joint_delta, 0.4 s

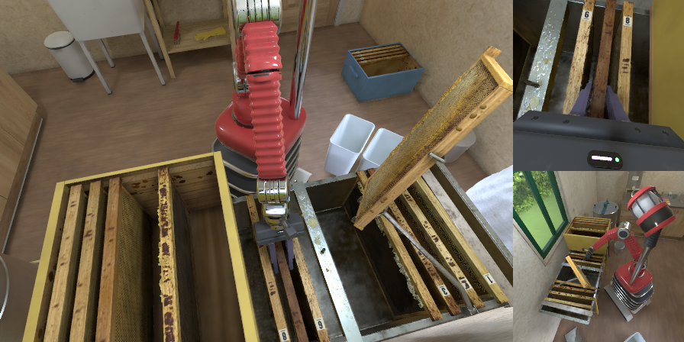R joints -40 27 114 15 9 -19, 501 416 380, 36 35 -86, 70 -71 0, 34. Camera 689 464 1191, -45 -30 -84, -53 85 -2

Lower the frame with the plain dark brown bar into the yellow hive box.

R500521495532483468500
